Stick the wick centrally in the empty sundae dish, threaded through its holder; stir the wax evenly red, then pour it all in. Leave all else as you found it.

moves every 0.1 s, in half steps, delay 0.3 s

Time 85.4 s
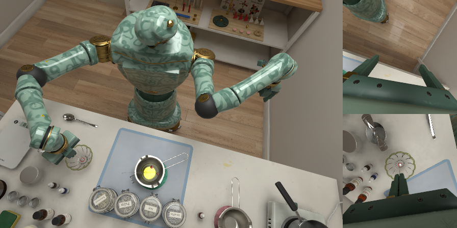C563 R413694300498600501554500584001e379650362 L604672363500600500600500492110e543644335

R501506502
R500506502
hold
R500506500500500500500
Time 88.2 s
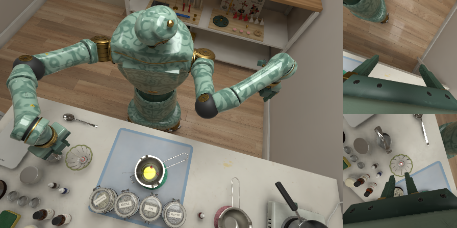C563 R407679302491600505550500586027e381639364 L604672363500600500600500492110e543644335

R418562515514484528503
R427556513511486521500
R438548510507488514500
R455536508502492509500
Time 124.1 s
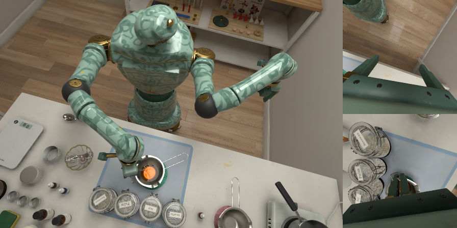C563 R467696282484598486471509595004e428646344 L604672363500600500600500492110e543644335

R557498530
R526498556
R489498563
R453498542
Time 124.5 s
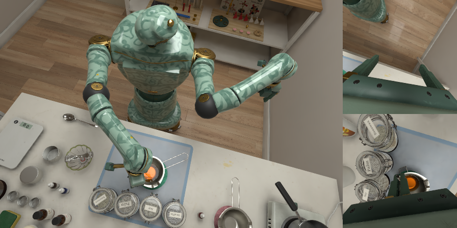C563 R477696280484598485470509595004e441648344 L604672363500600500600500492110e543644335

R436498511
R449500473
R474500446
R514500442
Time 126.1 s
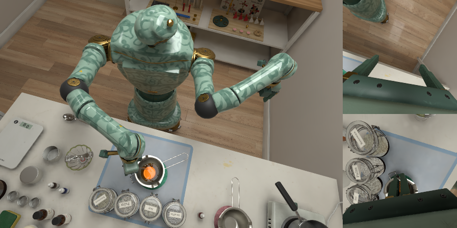C563 R468697288484598485471509595004e424644344 L604672363500600500600500492110e543644335

R492498471
R491498444
R515500440
R545500457
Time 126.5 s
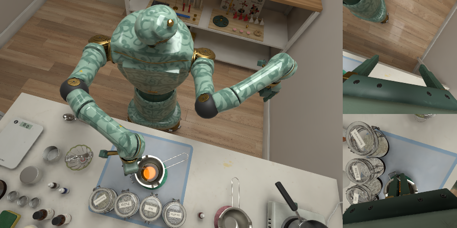C563 R468696286484598485470509595004e425644344 L604672363500600500600500492110e543644335

R561498494
R557498530
R526496556
R487498563
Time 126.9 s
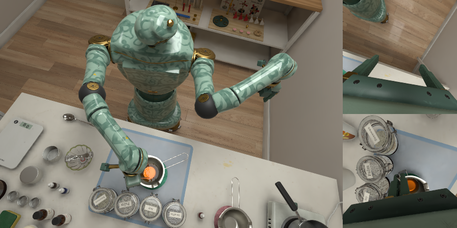C563 R474697277484598486471509595004e441648344 L604672363500600500600500492110e543644335

R453498542
R438498512
R447498473
R472500446
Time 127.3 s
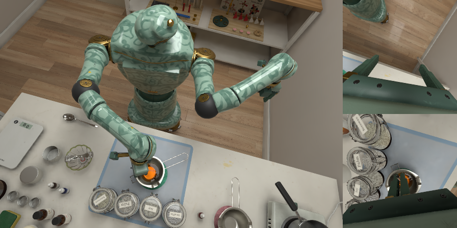C563 R474696288484597484470511595004e429644344 L604672363500600500600500492110e543644335

R514500444
R545498457
R561496494
R557498530
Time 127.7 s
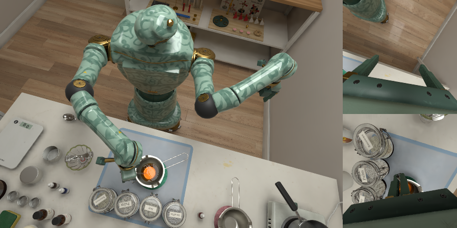C563 R468697279484598486471509595004e432646344 L604672363500600500600500492110e543644335

R526498556
R489498563e420484497
R452498544
R438500512
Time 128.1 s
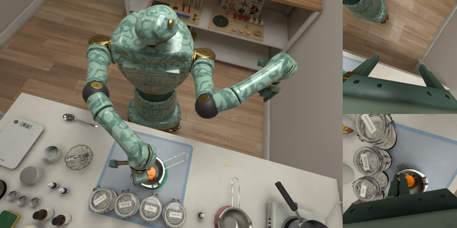C563 R478696283483597485470510595004e438646344 L604672363500600500600500492110e543644335

R447498471
R472498444
R512500441
R545500457
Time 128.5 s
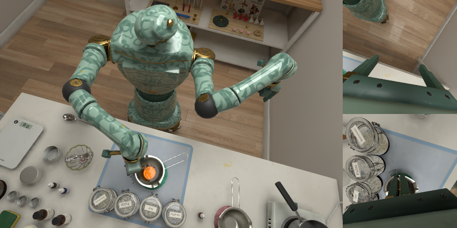C563 R468696286484598485470510595004e425645344 L604672363500600500600500492110e543644335

R563498495
R558498531
R524496555
R487498563
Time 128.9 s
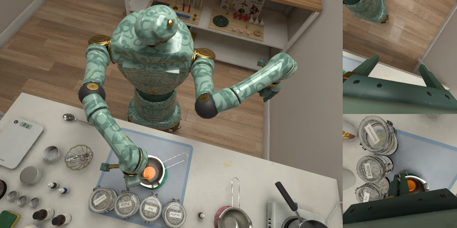C563 R475697278484598486471509595004e441648344 L604672363500600500600500492110e543644335

R453498542
R438498512
R447498473
R472500446
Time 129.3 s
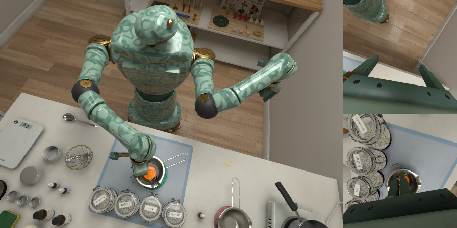C563 R474696288484597484470510595004e429644344 L604672363500600500600500492110e543644335

R512500441
R546498455
R563498495
R557498530
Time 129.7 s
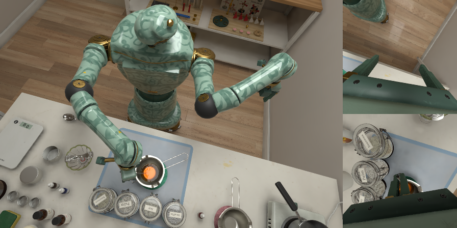C563 R468697279484598486471509595004e432646344 L604672363500600500600500492110e543644335

R524498555
R487498563
R454498545
R438498512
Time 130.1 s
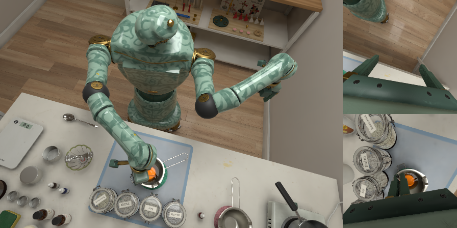C563 R478696283483597485470510595004e438646344 L604672363500600500600500492110e543644335

R447500473
R472500446
R514498442
R545498457
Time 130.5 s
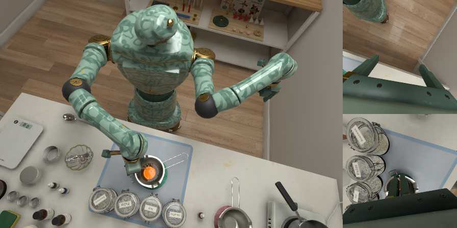C563 R468696286484598485470510595004e425644344 L604672363500600500600500492110e543644335

R561498494
R557498530
R526498556
R489498563
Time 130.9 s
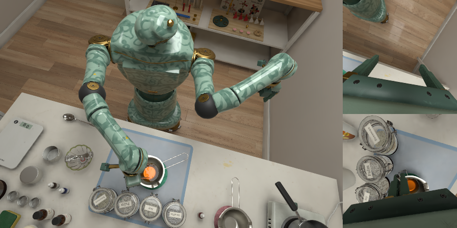C563 R474697278484598486471509595004e441648344 L604672363500600500600500492110e543644335

R453498542
R438498512
R447498473
R472498444
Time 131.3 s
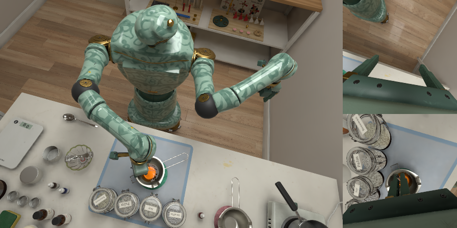C563 R474696288484597484470510595004e429644344 L604672363500600500600500492110e543644335

R513500439
R545500457
R563498495
R557496530
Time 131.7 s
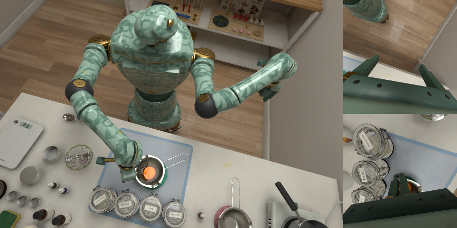C563 R469697278484598486471509595004e432646344 L604672363500600500600500492110e543644335

R526498556
R489498563
R454498545
R438498518
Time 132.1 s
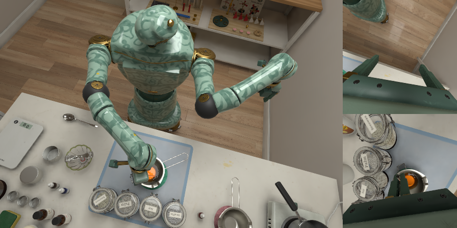C563 R478696283483597485470510595004e438646344 L604672363500600500600500492110e543644335

R454498501
hold
R498498501
hold
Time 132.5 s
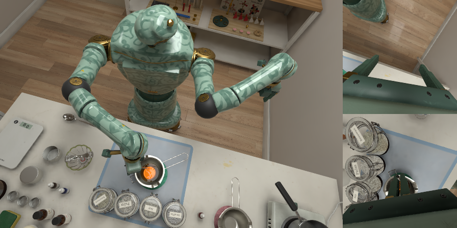C563 R468696288484598485470510595004e424643345 L604672363500600500600500492110e543644335

hold
R492500471
R491500444
R515500438
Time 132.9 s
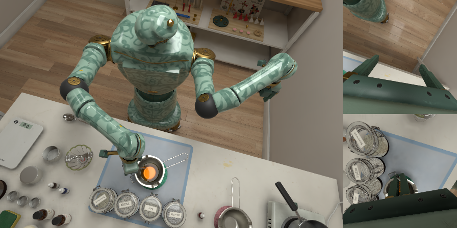C563 R468696288484598485471509595004e424643345 L604672363500600500600500492110e543644335

R545498457
R563498495
R557498530
R524498555
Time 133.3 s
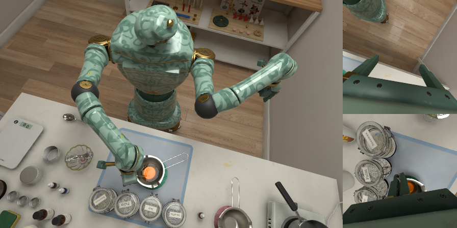C563 R471696277484598486471509595004e438647344 L604672363500600500600500492110e543644335

R487498563e418484497
R452498544
R437500514
R447498473
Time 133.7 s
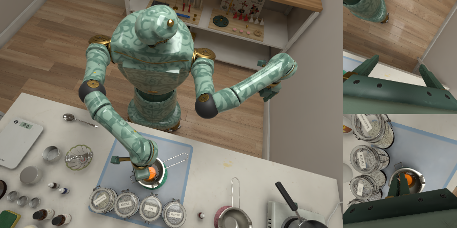C563 R477696286484597484470510595004e433645344 L604672363500600500600500492110e543644335

R472498446
R514500442
R548500456
R563498495
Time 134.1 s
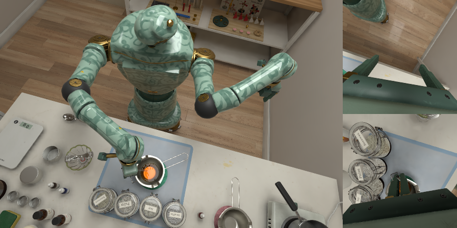C563 R467696282484598486471509595004e428645344 L604672363500600500600500492110e543644335

R557498530
R524498555
R487498563
R452498544
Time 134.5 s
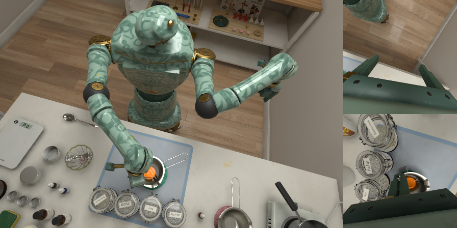C563 R477696280484598485470510595004e441647344 L604672363500600500600500492110e543644335

R438498512
R447500473
R472500446
R514498442
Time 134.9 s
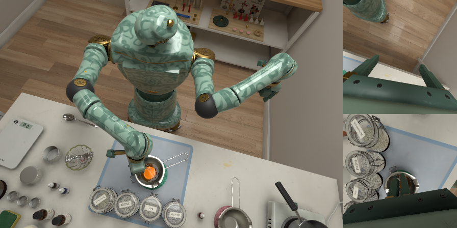C563 R470696288484598485470510595004e426644344 L604672363500600500600500492110e543644335

R545498457
R561498496
R557498530
R526498554
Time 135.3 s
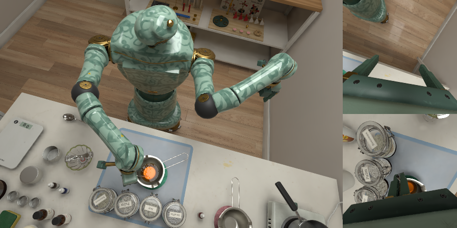C563 R471696277484598486471509595004e438647344 L604672363500600500600500492110e543644335

R489498561
R453498542
R435498513
R447498473
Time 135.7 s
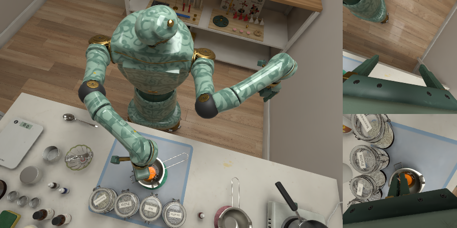C563 R477696286484597484470510595004e433645344 L604672363500600500600500492110e543644335

R472498446
R514500442
R545500457
R561498496
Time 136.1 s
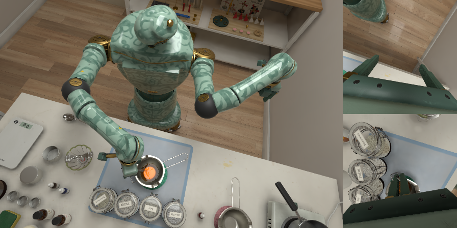C563 R467696282484598486471509595004e428645344 L604672363500600500600500492110e543644335

R557498530
R526498556
R489498561
R455498543
